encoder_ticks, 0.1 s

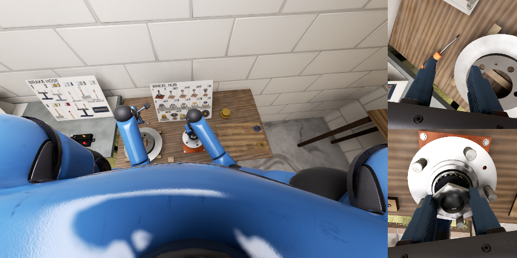R joints -38 6 101 1 -107 -167, 385 29 158, -1 0 -100, 43 -90 -1, 45. L joints 21 -8 129 0 -97 100, 425 350 246, 39 16 -91, -77 -48 -41, 44. Torso joints 823. Base. Camera 89 5 917, 40 3 -92, 8 -100 0
1611,2122,3195,2054,825,149,45,2289,1958,3521,2046,948,3184,44,823,0,0,2048

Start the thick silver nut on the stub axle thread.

1611,2116,3176,2053,851,149,35,2289,1958,3521,2045,948,3185,44,823,0,0,2048
